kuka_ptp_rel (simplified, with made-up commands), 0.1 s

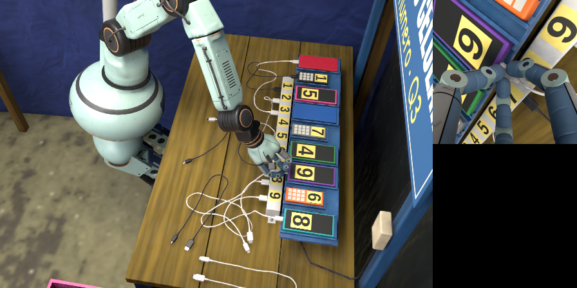R joints 57 34 106 81 29 74, 382 -454 86, 55 -16 -82, -76 29 -57, 6, tips 0 -9 144, 12 4 146, -11 4 146. Torso joints 243. Base. Camera 81 -1226 1232, 8 61 -78, 99 -15 -1

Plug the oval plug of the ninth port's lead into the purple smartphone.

PTP_REL {A1 -0.12, A2 0.16, A3 -0.38, A4 -0.36, A5 -0.04, A6 0.52}
GRIP(0.0)
